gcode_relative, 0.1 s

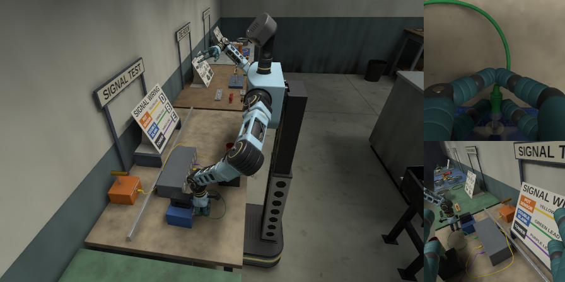R 397 -366 543, 37 91 -16, 89 -40 -21, 112, tips 19 -66 131, 19 66 131, -19 66 131, -19 -66 131. L 274 415 55, -10 0 -100, 3 100 0, 0, tips 19 6 130, 19 -4 130, -19 -10 131, -19 13 131. Base. Camera 99 1082 973, 15 -79 -59, -98 -17 -3

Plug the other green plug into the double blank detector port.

T2 G91 G1 X-0.1 Y-0.3 Z-0.1 A0.2 B-0.2 C-0.1 S0.0
